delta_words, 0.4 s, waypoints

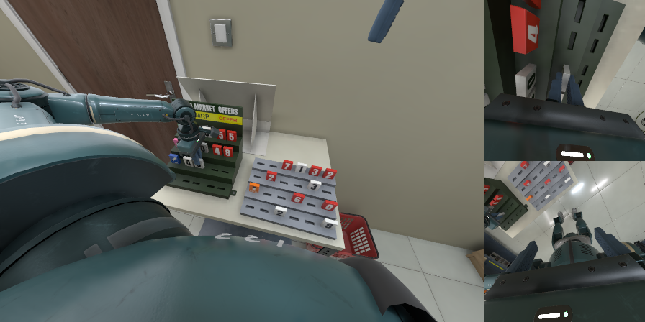R 158 17 126, 0 100 0, 80 0 -60, 110. L -170 458 429, 2 100 0, -23 0 -97, 11. Base. Head 37 47. Camera 556, 0 73 68, 100 0 0

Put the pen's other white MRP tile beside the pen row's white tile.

R right 0 L down 3 tipaway 0 close 11 B500500500 E499499
